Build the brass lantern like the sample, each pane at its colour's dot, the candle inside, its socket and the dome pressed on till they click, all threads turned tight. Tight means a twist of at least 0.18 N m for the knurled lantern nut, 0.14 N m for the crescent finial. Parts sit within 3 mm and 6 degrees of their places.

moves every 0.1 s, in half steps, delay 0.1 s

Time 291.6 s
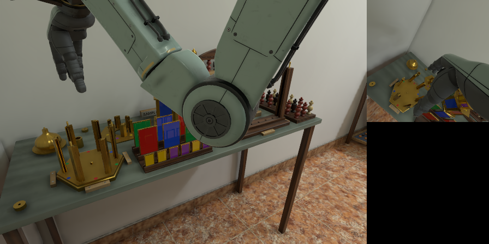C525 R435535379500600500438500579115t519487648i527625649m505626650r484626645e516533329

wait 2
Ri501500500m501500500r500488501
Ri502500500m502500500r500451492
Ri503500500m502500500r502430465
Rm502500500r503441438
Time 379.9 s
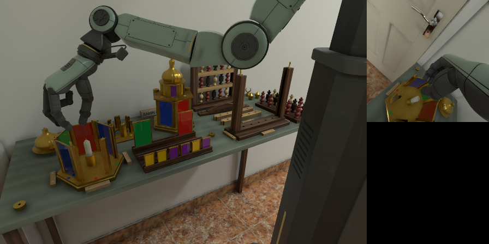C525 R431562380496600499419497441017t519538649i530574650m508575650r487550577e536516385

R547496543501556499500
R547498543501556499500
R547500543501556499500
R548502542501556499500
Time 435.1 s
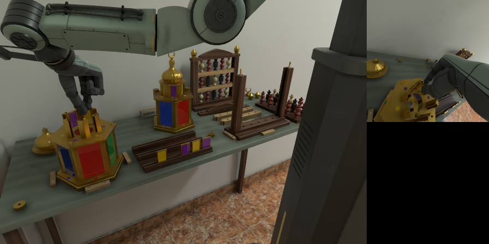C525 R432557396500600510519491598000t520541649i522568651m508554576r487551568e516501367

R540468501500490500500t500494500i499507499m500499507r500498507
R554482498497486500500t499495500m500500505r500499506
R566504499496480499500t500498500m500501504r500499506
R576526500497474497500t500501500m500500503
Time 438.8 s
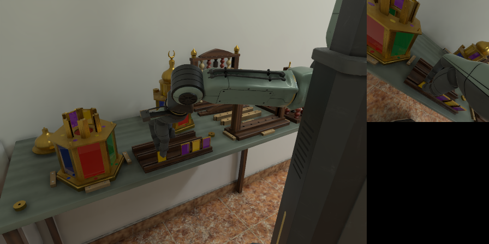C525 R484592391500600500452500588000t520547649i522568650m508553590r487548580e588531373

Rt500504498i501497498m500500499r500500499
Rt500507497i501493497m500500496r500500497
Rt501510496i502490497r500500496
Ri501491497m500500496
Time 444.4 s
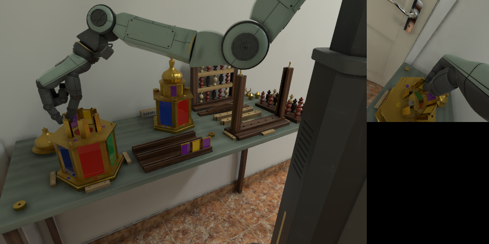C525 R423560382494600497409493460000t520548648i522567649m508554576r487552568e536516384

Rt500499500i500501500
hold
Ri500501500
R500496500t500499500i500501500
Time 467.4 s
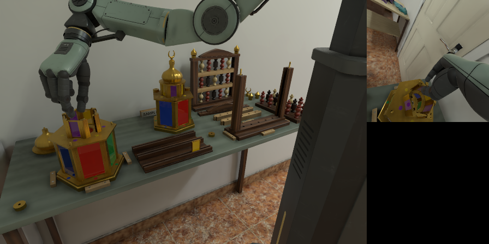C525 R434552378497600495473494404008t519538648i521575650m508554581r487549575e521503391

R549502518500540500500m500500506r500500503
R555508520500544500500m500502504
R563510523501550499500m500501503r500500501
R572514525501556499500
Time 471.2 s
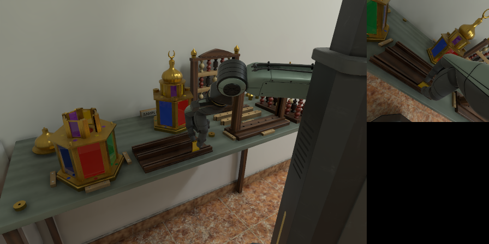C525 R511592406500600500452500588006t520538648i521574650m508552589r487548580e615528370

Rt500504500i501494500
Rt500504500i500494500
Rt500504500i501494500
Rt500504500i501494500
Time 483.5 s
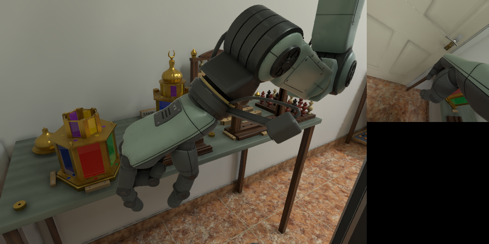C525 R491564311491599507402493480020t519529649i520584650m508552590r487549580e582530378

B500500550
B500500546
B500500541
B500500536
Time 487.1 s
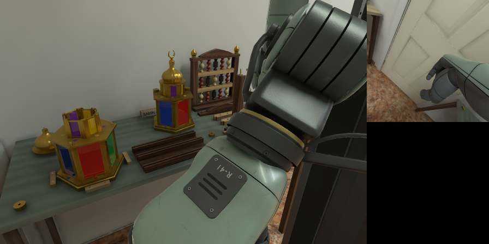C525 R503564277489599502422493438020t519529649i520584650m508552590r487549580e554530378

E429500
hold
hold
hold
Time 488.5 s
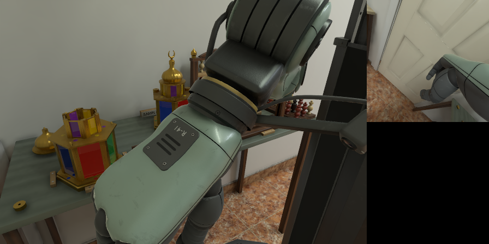C525 R493558284490599502421493439020t519529649i520584650m508552590r487549580e557530377

R420472569506508503500
R423474570505510504500
R426478572504510502500
R428480576505510501500
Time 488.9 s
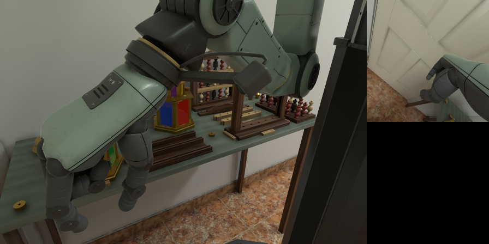C525 R475551299489599505418494444020t519529649i520584650m508552590r487549580e560530372

R427482579506510503500
R427484581506510503500
R426488584505510501500
R426490588505510501500
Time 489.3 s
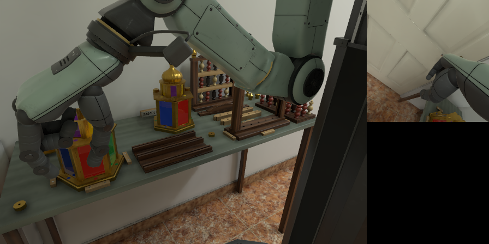C525 R460547317489599509414495449020t519529649i520584650m508552590r487549580e558531365

R428492592505510501500
R430494595505510501500
R433498596505510501500
R436500597506510503500
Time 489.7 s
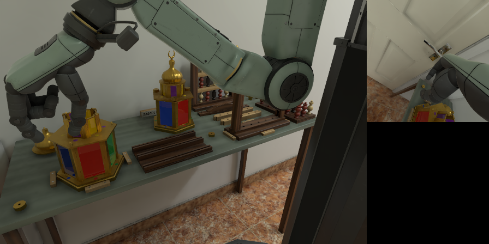C525 R444546337489599513411496455020t519529649i520584650m508552590r487549580e548531361

R437502599506510503500
R440506601507510500500
R443510602507510500500
R446514603505510501500
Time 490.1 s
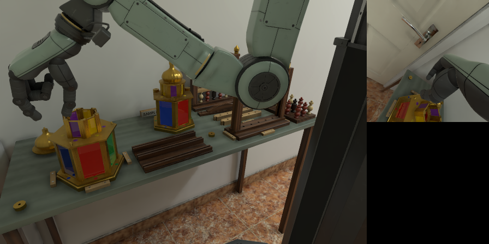C525 R430546360490598517408497462020t519529649i520584650m508552590r487549580e537531361

R448518602505510501500
R450520602505510501500
R454524605505510501500
R459528605507510500500
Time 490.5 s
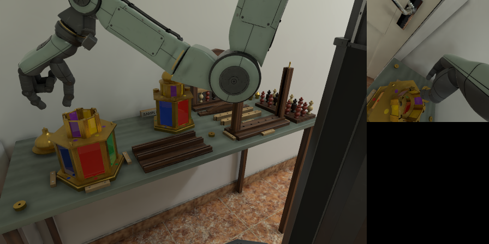C525 R418550383491597521405498469020t519529649i520584650m508552590r487549580e527529366

R460532604507510500500
R462538603505510501500
R467542602505510501500
R471548602505510501500
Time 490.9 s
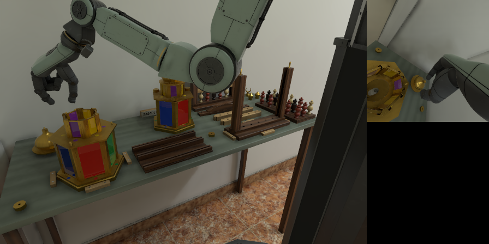C525 R410557407493597525403499476020t519529649i520584650m508552590r487549580e518526374

R473554598507510500500
R478562594507510500500
R481568587505508501500
R486576580504506500500
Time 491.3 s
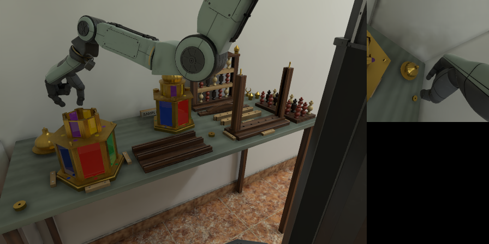C525 R404568430495596529401500483020t519529649i520584650m508552590r487549580e511522382

R489580566503504501500
R495578547
R498570529
R498556513
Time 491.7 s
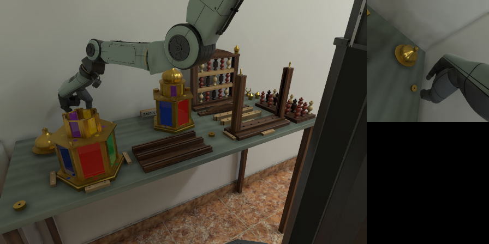C525 R402585445496595530401500486020t519529649i520584650m508552590r487549580e505517390

R498538501503500501500
R498518497
R498504497
hold
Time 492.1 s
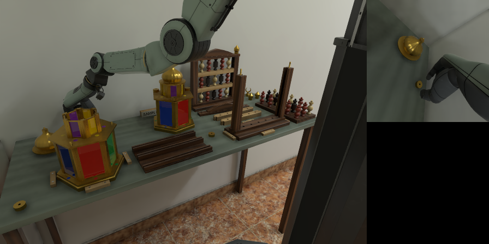C525 R402594447496595531401500486020t519529649i520584650m508552590r487549580e502515392

hold
hold
hold
R497512499
R495522499
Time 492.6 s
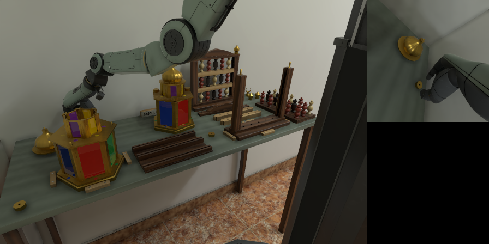C525 R402594447496595531401500486020t519529649i520584650m508552590r487549580e502515392

R495528499
R499530498
R500524500498502501500
R500516500
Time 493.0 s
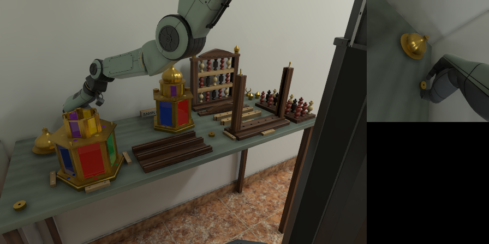C525 R401600447496595531401500486020t519529649i520584650m508552590r487549580e499513394

R502508499500500500500
hold
hold
Rt500502500i500498500
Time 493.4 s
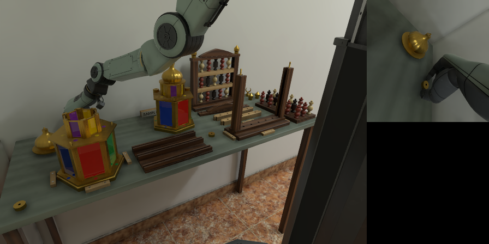C525 R401602447496595531401500487020t519529649i520584650m508552590r487549580e498512394

Rt500505500i500495500
hold
Rt500504500i501494500
Rt500504500i501494500
Rt500504500i501493500
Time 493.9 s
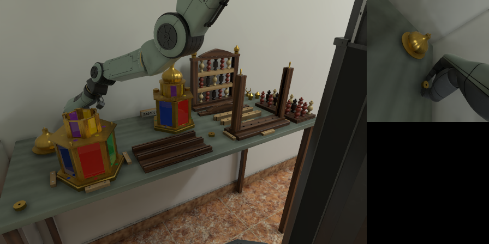C525 R401602447496595531401500487013t519534649i520581650m508552590r487549580e498512394

Rt500504500i501493500
Rt500504500i501492499
Rt500501500i500495499
Rt501505499i501493498m500500498r500500499
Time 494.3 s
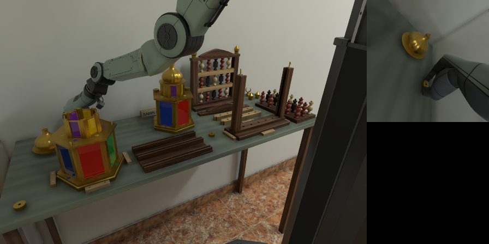C525 R401601447495595531401499487009t519536649i521576651m508552590r487549580e498512394

Rt501509497i502490497m500499496r500500496
hold
Rt501510497i502489497m500500496r500500496
Rm501500496r500500497
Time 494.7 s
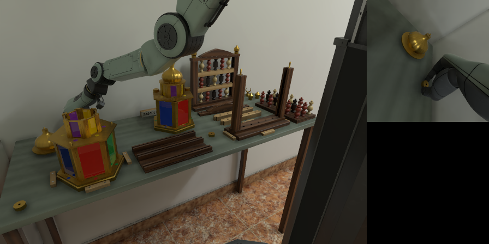C525 R401602447495595531401499487007t519537648i521575650m508551586r487549576e498512394

Rm501500496r500500497
Rt501509498m500500496r500501497
hold
R502500499m500500496r500501497
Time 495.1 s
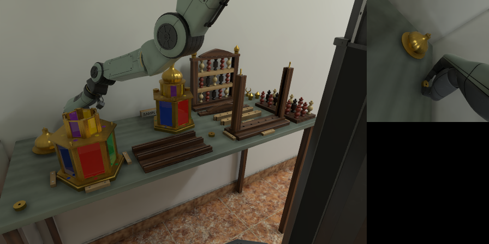C525 R401602447495595531401499487007t519537648i521575650m508552581r487549572e498512394

R500482500
R498458497t501508498i501491498m500501497r500501497
R495440480t501506499i500494499
R493432460m500501501r500501500
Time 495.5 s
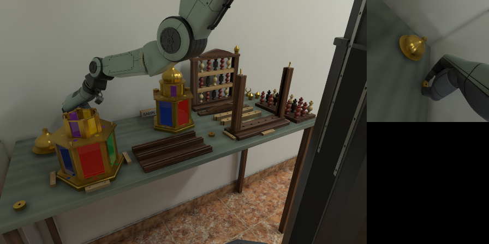C525 R401596446496595530401500487008t519537649i521575651m508552577r487550569e501514393

R487434434t501507498i501493498r500500502
R483442410t501508498i501492498r500500501
R486452395t501509498i501491498m500501500
R488458387500498500500t501510498i501490497m500501498r500501498
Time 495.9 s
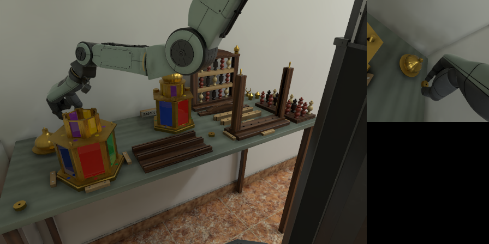C525 R398582430496595531401500487008t520537649i521575651m508553578r487551570e506519384

R492464385500496500500
R497466386499496498500
R503468385497494499500m500500499
R510470386498494501500
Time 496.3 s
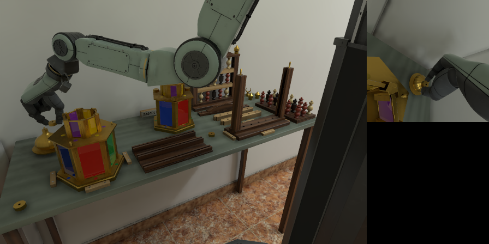C525 R397574404495595531401500484008t519537649i521574651m508554577r486552568e510523373

R520468387500496500500
R530464391499496498500
R545462398499494498500
R561462410500494500500
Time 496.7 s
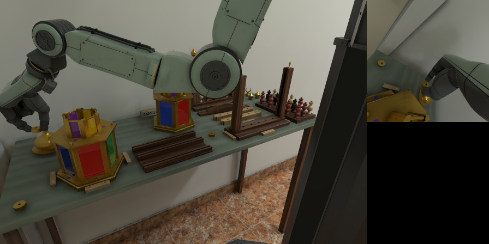C525 R402566379494595531402500481008t519537649i521574651m508554576r486552568e517527365

R579462429
R593466453497496499500
R593484481
R582504502499498498500
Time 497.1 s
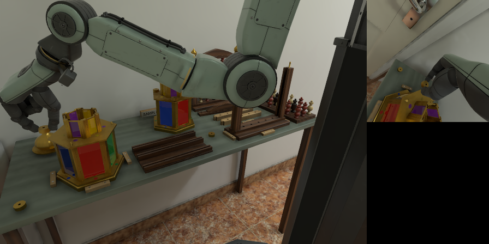C525 R420558366492595530403498477008t519537649i521574650m508554576r486552568e533530361

R555522508
R527532507
R507524505t501509498i501492498r500500499
R501510502t501506499i501495499
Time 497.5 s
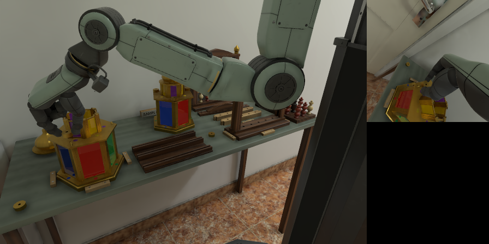C525 R431563367492595530403499477008t519537649i521574651m508554576r486552568e546531361

Rt501505499m500500502r500499501
Rm500499503r500499503
Rm500499504r500499504
Rm500499503r500499503
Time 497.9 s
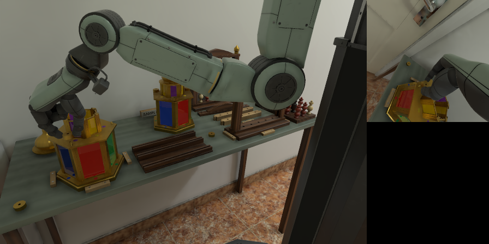C525 R431563367492595530403499477009t520536649i521575651m508553578r487551569e546531361

hold
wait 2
R500502500
R500504500
R500508500
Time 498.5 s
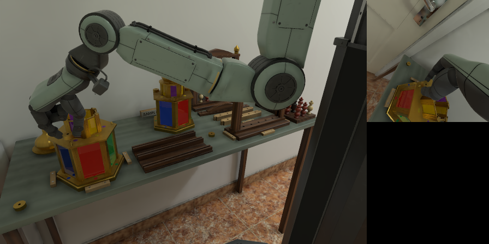C525 R431564367492595530403499477008t520536649i521575651m509553580r487550572e546531361

R500510500
R500510500
R500510500i500495499m500500501r500500501
R500510500
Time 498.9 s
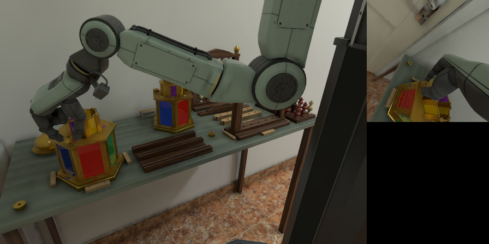C525 R431566367492595530403499477008t520536649i521575651m509553580r487550572e546531361

R500510500
R500508500
hold
Rt501508498
R498504501499500498500t501509498i501494498m500500499r500500499
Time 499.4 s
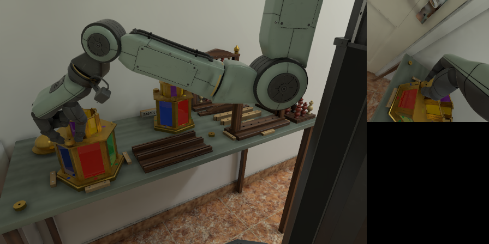C525 R431567367492595530403499477009t520536649i521575651m509552581r487550573e547531361

Ri501493498m500501498r500500498
Rt501510498i501492498m500501497r500501497
R500500500t501510497m500501497r500501497
Rm500500497
